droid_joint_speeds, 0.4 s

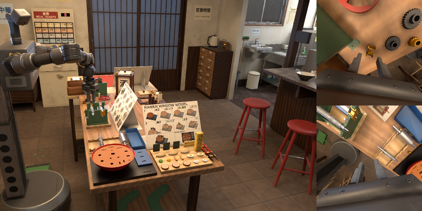R joints 109 29 -117 110 -69 10 119, 499 -219 280, 0 -1 -100, 77 -64 1, 30. L joints 79 54 -122 64 -49 11 -119, 497 570 54, 0 0 -100, -71 -70 0, 44. Torso joints 859. Base. Camera 435 -1933 941, 28 88 -38, 96 -29 4

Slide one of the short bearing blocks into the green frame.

[0.00, 0.00, 0.00, 0.00, 0.00, 0.00, 0.00, 0.73, -0.12, -0.07, -0.02, -0.13, 0.11, 0.04, -0.09, 0.60, 0.000, 0.000, 0.000, 0.000]
